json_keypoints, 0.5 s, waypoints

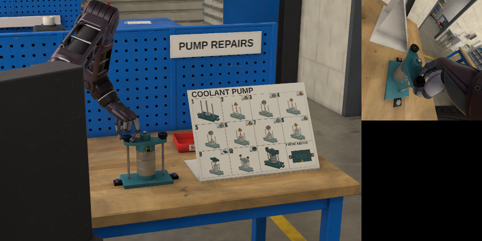R 249 -548 155, 0 0 -100, -91 -41 0, 26, tips 11 20 104, 20 58 105, 4 58 105, -8 33 49, -18 33 44. Base. Camera -1016 493 712, 67 -68 -30, -71 -70 0
{"arm": {"points": [249.4, -548.2, 275.1, 270.1, -538.8, 155.1, 228.4, -557.5, 155.1], "thumb": [11.3, 19.5, 104.3], "index": [19.7, 57.9, 105.3], "middle": [3.7, 57.7, 104.9], "ring": [-8.0, 33.2, 48.6], "little": [-18.3, 33.2, 43.9]}, "base": [0.0, 0.0, 0.000]}

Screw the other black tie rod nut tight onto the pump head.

{"arm": {"points": [250.6, -549.2, 276.2, 251.9, -523.6, 156.1, 248.5, -575.4, 156.3], "thumb": [12.5, 16.2, 104.2], "index": [19.8, 60.1, 105.2], "middle": [5.2, 60.8, 104.9], "ring": [-8.0, 33.0, 50.8], "little": [-18.4, 33.0, 47.2]}, "base": [0.1, 0.1, 0.000]}
